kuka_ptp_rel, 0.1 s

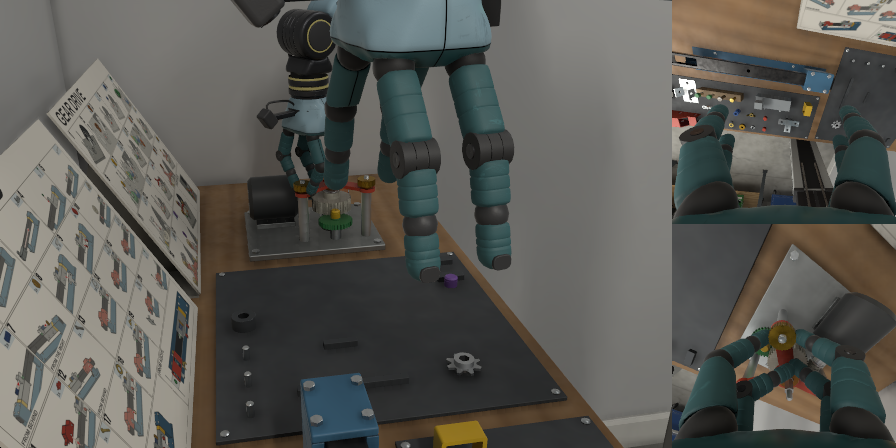R joints 21 79 -52 97 74 -62 82, 375 -448 954, 0 0 -100, 43 -90 0, 20, tips 18 -19 131, 19 17 130, -19 12 130, -19 4 121. L joints 73 40 -70 98 -102 100 -35, 489 162 1156, 0 0 -100, 0 -100 0, 112, tips 19 66 131, 19 -66 131, -19 -66 131, -19 66 131. Torso joints 899. Base. Camera 627 473 1286, -28 -88 -39, -95 31 -2

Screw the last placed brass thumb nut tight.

R: GRIP(5.2)
R: SET_thumb({thumb_x -0.2, thumb_y -0.9, thumb_z 1.5})
R: SET_index({index_x 0.0, index_y 2.0, index_z 2.5})
R: SET_middle({middle_x 0.0, middle_y 0.4, middle_z 1.6})
R: SET_ring({ring_x 0.0, ring_y -2.9, ring_z 4.5})
